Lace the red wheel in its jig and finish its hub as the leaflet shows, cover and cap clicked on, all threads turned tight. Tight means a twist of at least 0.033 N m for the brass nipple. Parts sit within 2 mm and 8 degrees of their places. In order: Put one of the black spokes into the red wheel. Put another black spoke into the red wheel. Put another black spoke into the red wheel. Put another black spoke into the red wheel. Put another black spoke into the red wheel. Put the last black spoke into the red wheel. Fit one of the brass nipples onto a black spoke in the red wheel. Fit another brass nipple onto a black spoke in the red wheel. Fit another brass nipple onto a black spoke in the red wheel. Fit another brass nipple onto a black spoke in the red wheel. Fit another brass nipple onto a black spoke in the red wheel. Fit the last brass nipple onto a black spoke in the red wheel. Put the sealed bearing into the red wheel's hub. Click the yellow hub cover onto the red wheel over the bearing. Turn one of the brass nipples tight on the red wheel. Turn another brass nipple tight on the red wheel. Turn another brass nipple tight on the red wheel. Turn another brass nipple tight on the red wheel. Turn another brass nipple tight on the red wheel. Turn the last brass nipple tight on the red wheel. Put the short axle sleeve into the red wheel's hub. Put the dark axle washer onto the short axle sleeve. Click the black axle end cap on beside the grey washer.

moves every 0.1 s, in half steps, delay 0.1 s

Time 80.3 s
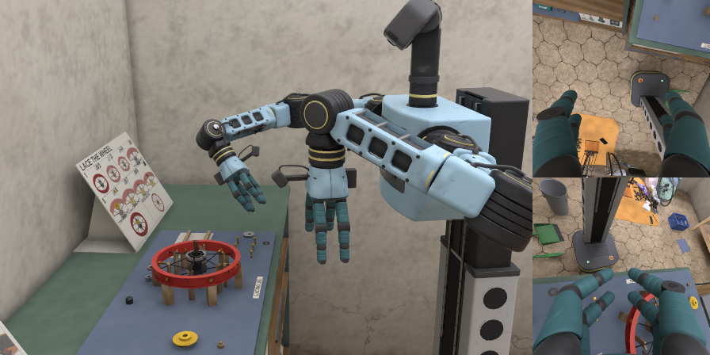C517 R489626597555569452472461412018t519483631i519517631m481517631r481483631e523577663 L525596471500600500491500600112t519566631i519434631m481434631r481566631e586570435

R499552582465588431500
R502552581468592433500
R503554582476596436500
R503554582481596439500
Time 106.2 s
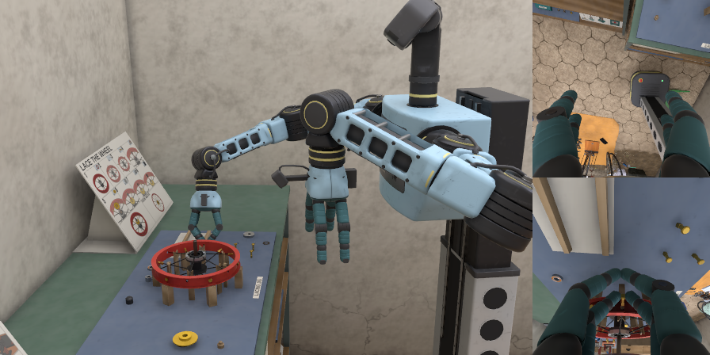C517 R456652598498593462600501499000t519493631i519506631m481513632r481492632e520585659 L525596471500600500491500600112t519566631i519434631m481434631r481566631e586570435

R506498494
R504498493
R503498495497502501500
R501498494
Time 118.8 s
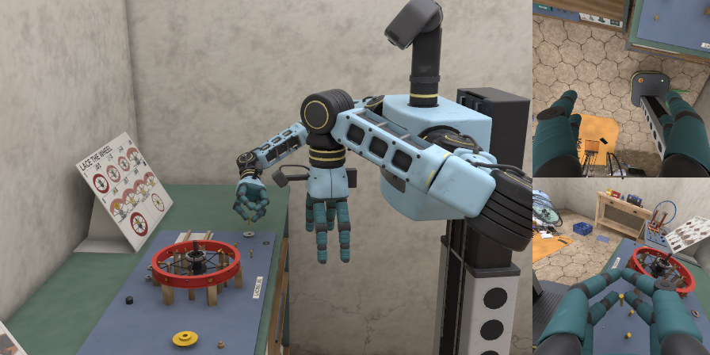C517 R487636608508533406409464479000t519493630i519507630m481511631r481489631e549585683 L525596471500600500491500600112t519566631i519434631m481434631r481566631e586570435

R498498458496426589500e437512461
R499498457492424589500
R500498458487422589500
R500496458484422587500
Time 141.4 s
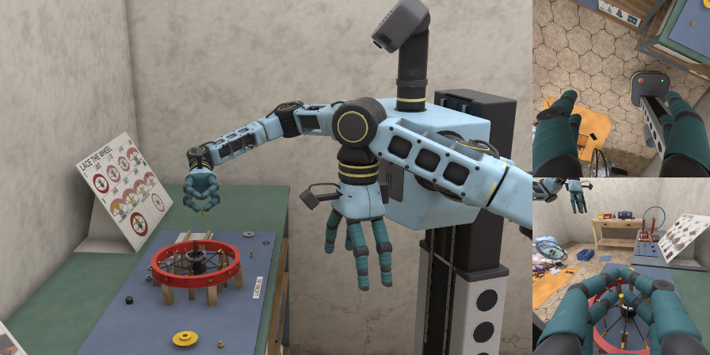C517 R454617569517521404402500482000t519492631i519506631m481511631r481489631e506583652 L539596444500600500466500594112t519566631i519434631m481434631r481566631e609570423

B523516561
B519513550
R503498502 B514509537
B508505522
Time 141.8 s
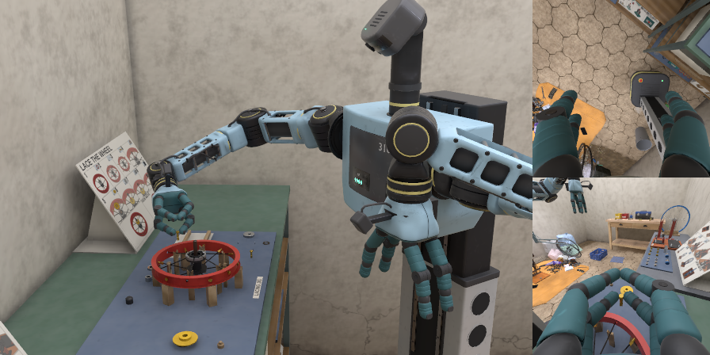C517 R447617539532521408406500467000t519492631i519506631m481511631r481489631e489583634 L551597429500600500451500587112t519566631i519434631m481434631r481566631e621570420

hold
hold
hold
hold
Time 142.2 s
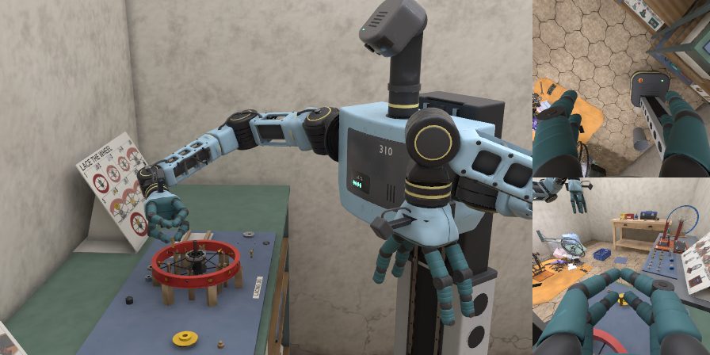C517 R447617532536521409407500463000t519492631i519506631m481511631r481489631e484583628 L554596426500600500448500585112t519566631i519434631m481434631r481566631e625570419

hold
hold
hold
hold
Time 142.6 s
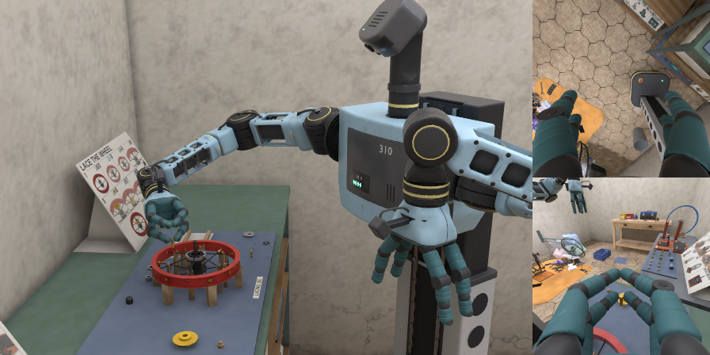C517 R446617532536521409407500463000t519492631i519506631m481511631r481489631e484583628 L554596426500600500448500586112t519566631i519434631m481434631r481566631e624570419

R498500511499492521500
R492502521500482542500
R484504533494472570500
R481504542488464587500
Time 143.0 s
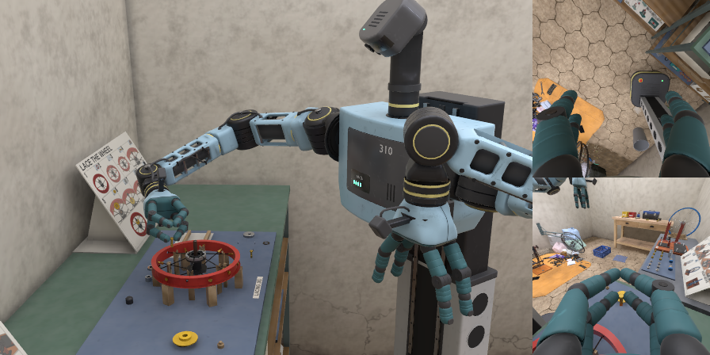C517 R446617533537525410409490460000t519492631i519506631m481511631r481489631e484583628 L554596426500600500448500586112t519566631i519434631m481434631r481566631e624570419

R479506548482456597500
R478506550478450599500
R477506552478444597500
R476506551478442597500
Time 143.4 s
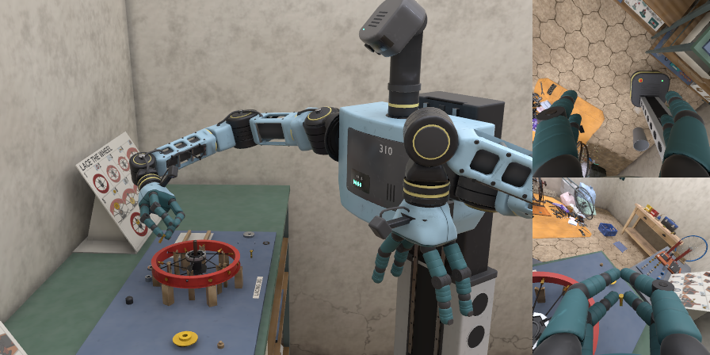C517 R442618541541538417439443444000t519492631i519506631m481511631r481489631e483582627 L554596426500600500448500586112t519566631i519434631m481434631r481566631e624570419

R476506551479438595500
R477506552480434593500
R477508552480430589500
R477508552479428586500
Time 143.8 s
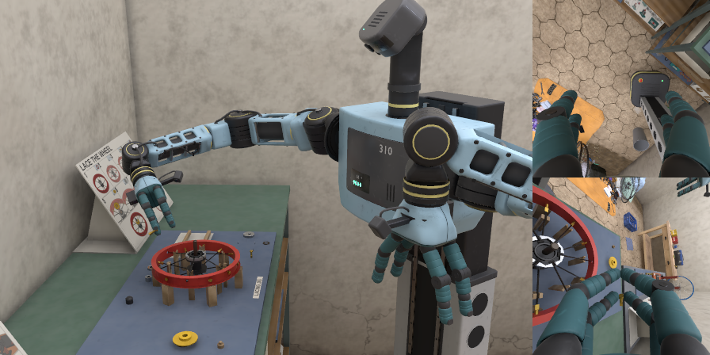C517 R437620551543554428510418444000t519492631i519506631m481511631r481489631e482582625 L554596426500600500448500586112t519566631i519434631m481434631r481566631e624570419

R477508552481424584500
R477506552482420583500
R476506553482416578500
R476506553482414574500
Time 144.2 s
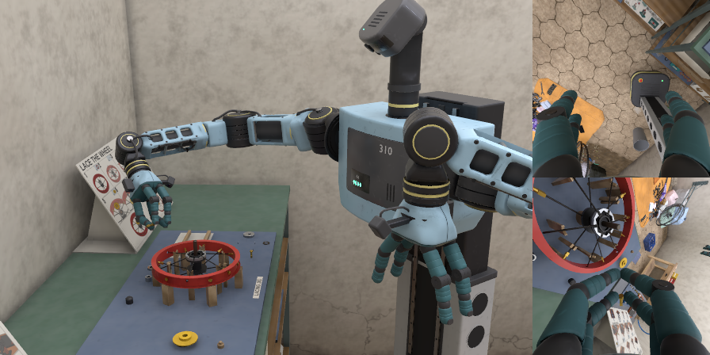C517 R434622560543566438563429467000t519492631i519506631m481511631r481489631e481582624 L554596426500600500448500586112t519566631i519434631m481434631r481566631e624570419

R478508555486410569500
R476508553487408567500e489488488
R475508555488404561500
R474508557490400557500
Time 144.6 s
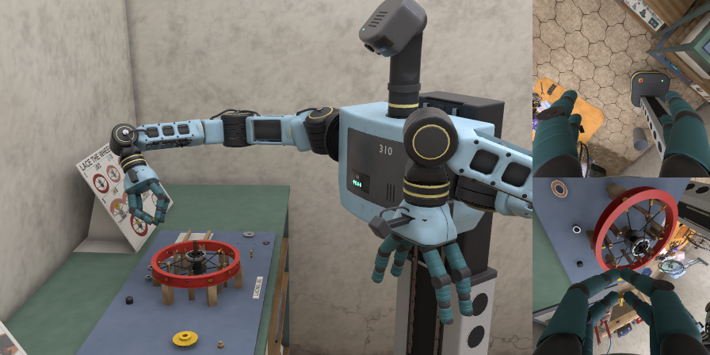C517 R429624569540579453591462515000t519492631i519506631m481511631r481489631e479581622 L554596426500600500448500586112t519566631i519434631m481434631r481566631e624571419

R477510556492400551500
R477510552493404545500
R484516542495424535500
R489520529498446522500
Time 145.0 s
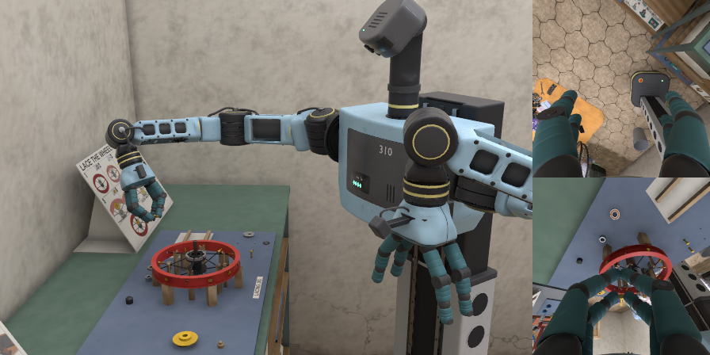C517 R425626579536589471574492567000t519492631i519506631m481511631r481489631e478580620 L554596426500600500448500586112t519566631i519434631m481434631r481566631e624571419

R495518516497470512500
hold
hold
R503500502502500501500
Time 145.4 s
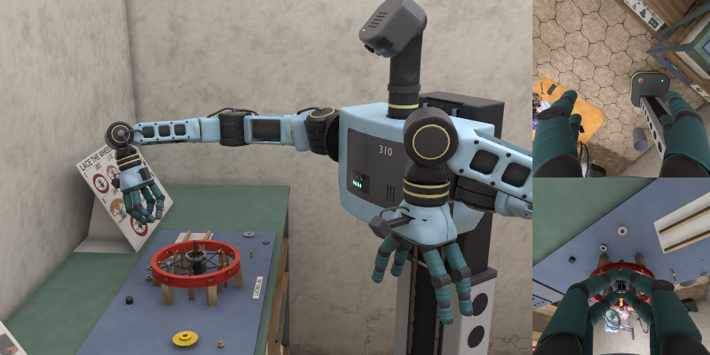C517 R423629583533592477556501583000t519492631i519506631m481511631r481489631e478580620 L554596426500600500448500586112t519566631i519434631m481434631r481566631e624571419

hold
hold
hold
R502524501
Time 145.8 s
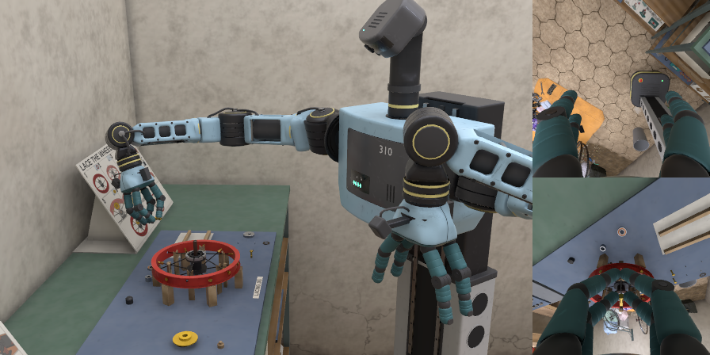C517 R423629583533592478556500583000t519492631i519506631m481511631r481489631e478580620 L554596426500600500448500586112t519566631i519434631m481434631r481566631e624571419

R503552502
R502582504
R504598505499500502500
R504590505
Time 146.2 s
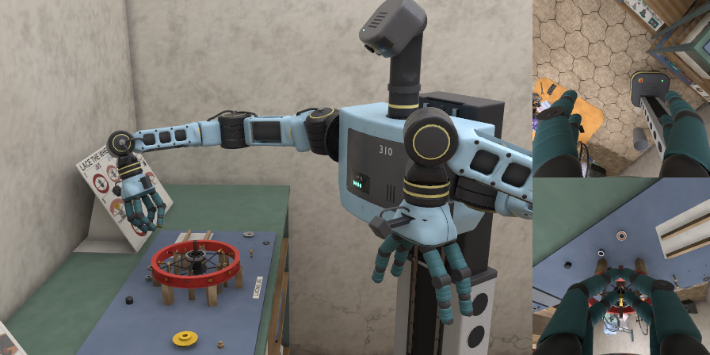C517 R423639584533592478556500583000t519492631i519506631m481511631r481489631e478583619 L554596426500600500448500586112t519566631i519434631m481434631r481566631e624571419

R506572499
R509546496
R513528494
R512512496
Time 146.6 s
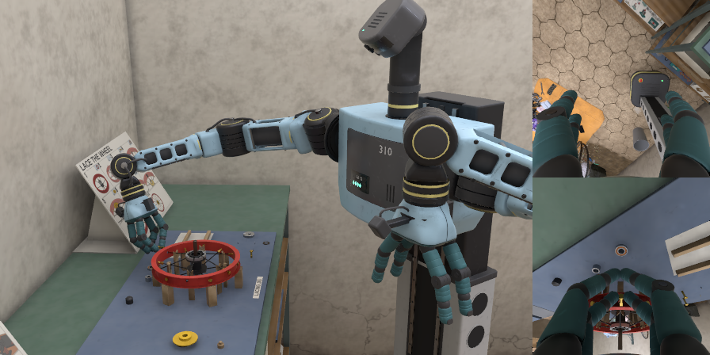C517 R424651583533592478556500583000t519492631i519506631m481511631r481489631e478586619 L554596426500600500448500586112t519566631i519434631m481434631r481566631e624571419

R507504497
hold
hold
hold
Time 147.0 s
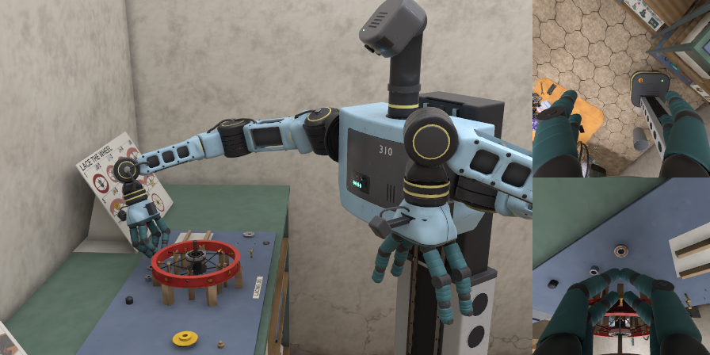C517 R425652583532592478556501583000t519492631i519506631m481511631r481489631e478586620 L554596426500600500448500586112t519566631i519434631m481434631r481566631e624571419

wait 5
R504498498
R503498495499500497500
R506498494
R506498494
R508496495
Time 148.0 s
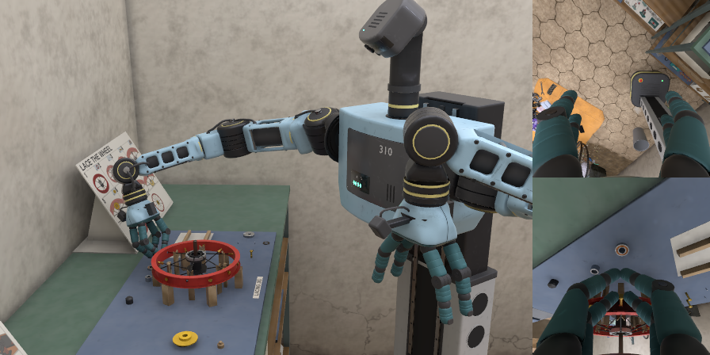C517 R425652582533592477556500583000t519492631i519506631m481511631r481489631e478586619 L554596426500600500448500586112t519566631i519434631m481434631r481566631e624571419

R507496497
R506496499
R506498499
hold
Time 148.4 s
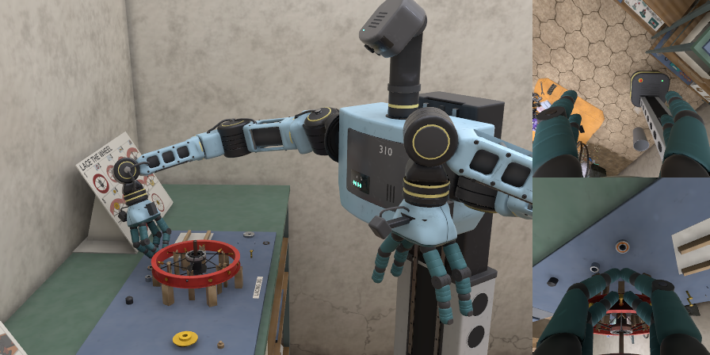C517 R426652581533592477556500583000t519492631i519506631m481511631r481489631e478586620 L554596426500600500448500586112t519566631i519434631m481434631r481566631e624571419

hold
hold
R507498497498498499500
R510498495
R511498493
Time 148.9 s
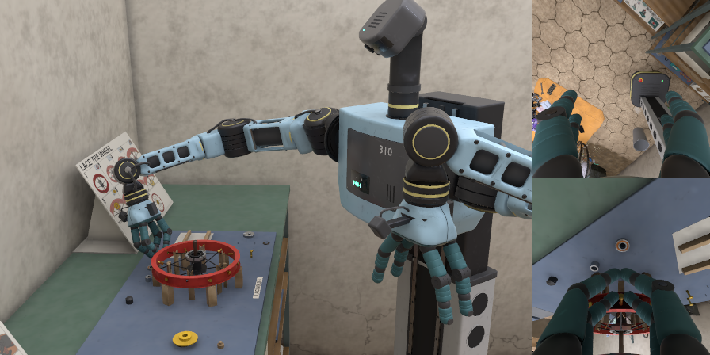C517 R427652581534591477555500583000t519492631i519506631m481511631r481489631e478586620 L554596426500600500448500586112t519566631i519434631m481434631r481566631e624571419

R511496493
R510496495
hold
R506498499t500499500i500501500m500498499r500502499
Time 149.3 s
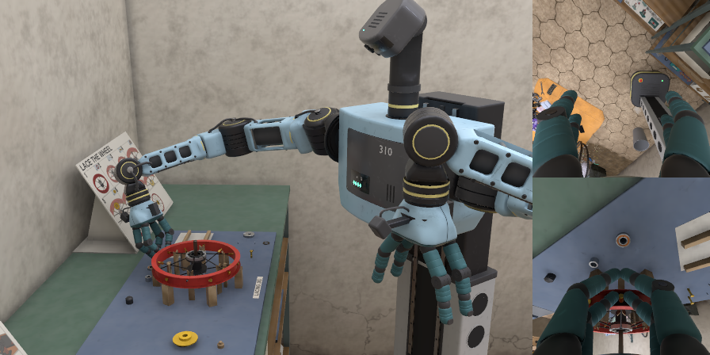C517 R428651580534591477555500583000t519492631i519506631m481511631r481489631e479586621 L554596426500600500448500586112t519566631i519434631m481434631r481566631e624571419

Rt500496500i500505500m500501499r500499499
Rt500494501i500508501m500503500r500497500
Ri500507500m500504500r500497500
Rt500497500i500505500r500497500
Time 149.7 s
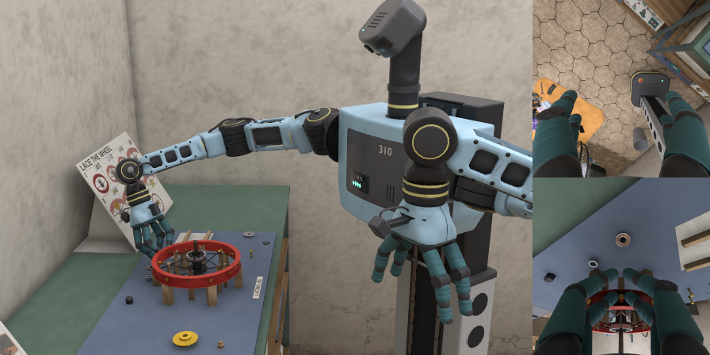C517 R428651580534591477555500583007t519488631i519511631m481512631r481487631e479586621 L554596426500600500448500586112t519566631i519434631m481434631r481566631e624571419

Rm500503500r500497500
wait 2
R498500503
R493502507
R488504509m500499500
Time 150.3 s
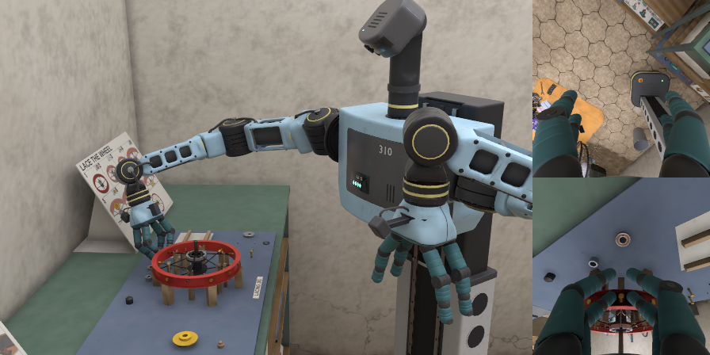C517 R428651580534591477555500583013t519486631i519514631m481516631r481485631e479586621 L554596426500600500448500586112t519566631i519434631m481434631r481566631e624571419

R486504510r500501500
R490502508
hold
hold
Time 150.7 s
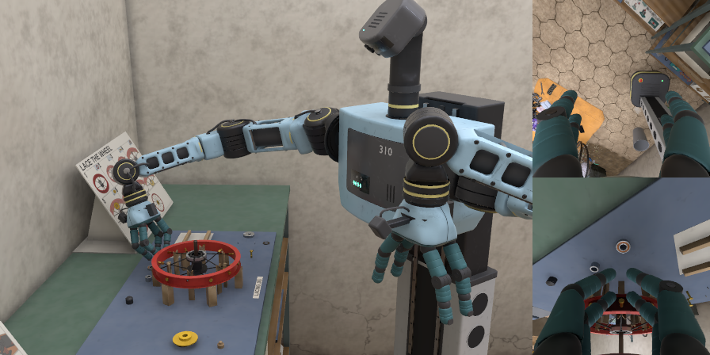C517 R426652581534591477555500583013t519486631i519515631m481515631r481485631e478587619 L554596426500600500448500586112t519566631i519434631m481434631r481566631e624571419

R502500501
hold
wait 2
R502498501t500504500i500495500m500495500r500505500
hold
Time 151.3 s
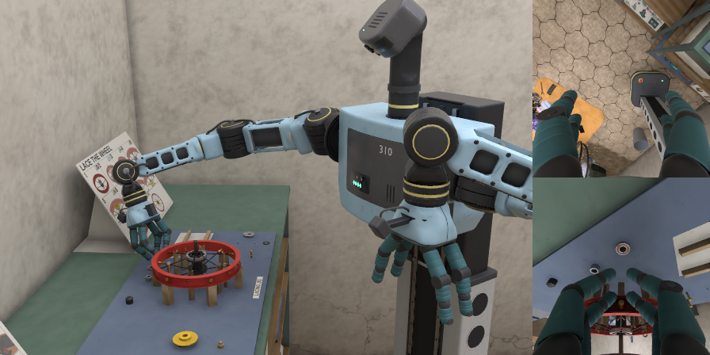C517 R425652582534591477555500583013t519486631i519514631m481515631r481486631e478587619 L554596426500600500448500586112t519566631i519434631m481434631r481566631e624571419

Rt500504500i500495500m500495500
Rt500504500i500495500m500495500r500505500
Rt500504500i500495500m500495500r500505500
Rt500504500i500495500m500495500r500505500
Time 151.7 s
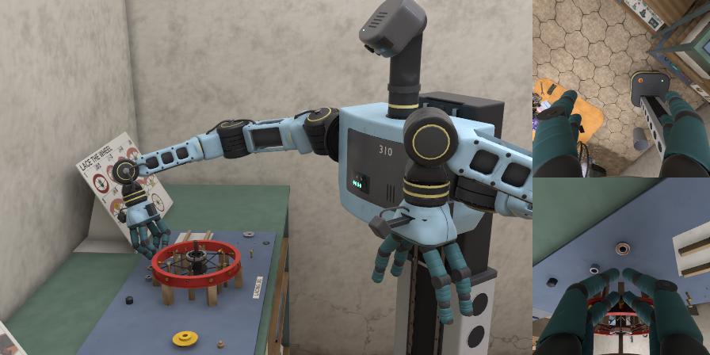C517 R425652582534591477555500583002t519491631i519509631m481509631r481491631e478587619 L554596426500600500448500586112t519566631i519434631m481434631r481566631e624571419

Rt500501500i500499500m500499500r500501500
R506500499t500508496i500488494m500488494r500512494
R508500495t500518490i500473483m500473483r500527483
R510498495t500521488i500469479m500469479r500531479
R510496495t500514493i500478487m500478487r500522487
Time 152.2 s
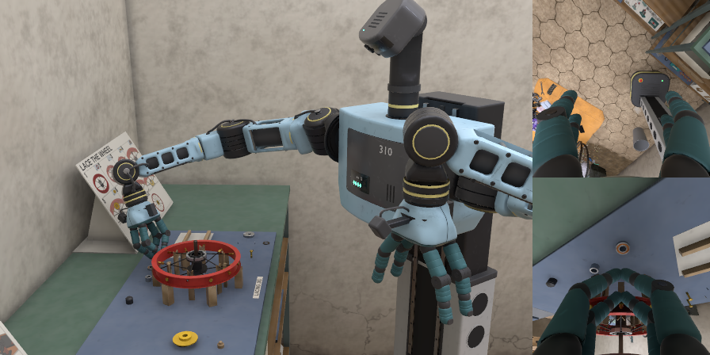C517 R426652581534591477555500583000t519494630i519505630m481505630r481495630e478587619 L554596426500600500448500586112t519566631i519434631m481434631r481566631e624571419

R510496495t500506497i500488494m500488494r500512494
R510496495t500499500i500498499m500498499r500502499
R509498496
R507498497m500498498r500502498
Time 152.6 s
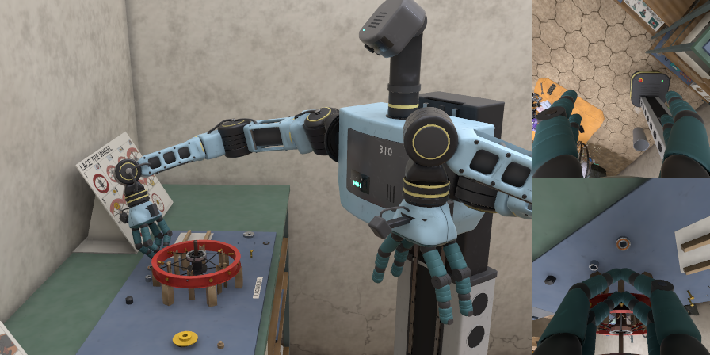C517 R427652580534591477555500583000t519493630i519506631m481506631r481494631e479586620 L554596426500600500448500586112t519566631i519434631m481434631r481566631e624571419

Ri500498498
R503498499
R499498502
R494498506
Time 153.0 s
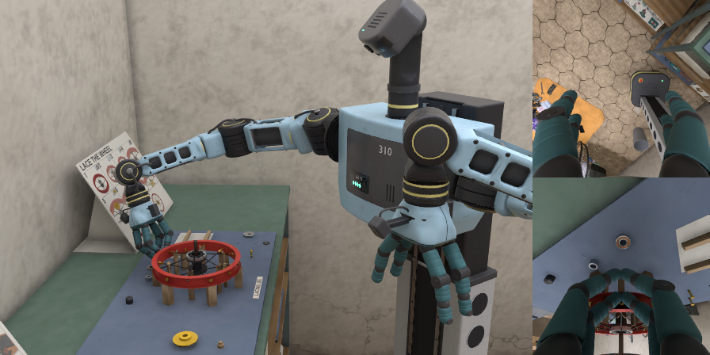C517 R427652580534591477555500583000t519493630i519506630m481507630r481493630e479586620 L554596426500600500448500586112t519566631i519434631m481434631r481566631e624571419

R490500508t500499500i500500499m500501500r500499500
R489502510t500494501i500506501m500506501r500494501
R493502507t500491501i500510501m500509501r500490501
R496500507m500508501
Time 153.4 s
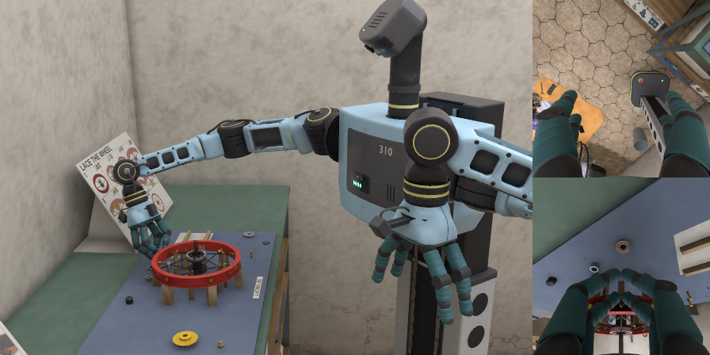C517 R426652581534591477555500583007t519488631i519511631m481511631r481489631e478587619 L554596426500600500448500586112t519566631i519434631m481434631r481566631e624571419

Rt500496500i500505501r500495501
Rt500499500m500502500
hold
Rt500501500r500501500
hold
Rt500501500i500499500m500499500
R500484500t500501500
